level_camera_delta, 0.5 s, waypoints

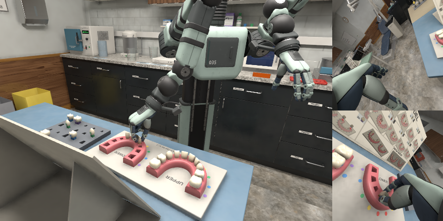R -84 344 561, -6 100 -1, -91 -6 -41, 2, tips 13 30 104, 13 50 105, 5 38 53, -8 36 47. L 355 165 541, 0 100 0, -20 0 98, 81, tips 13 10 103, 18 -89 104, 3 -89 105, -11 -90 102. Base. Camera 395, 1 39 92, 100 -2 0

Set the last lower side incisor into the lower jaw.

R500502500500500500498t501510496i502490496m500500500r500500500 L500500500 B500500500
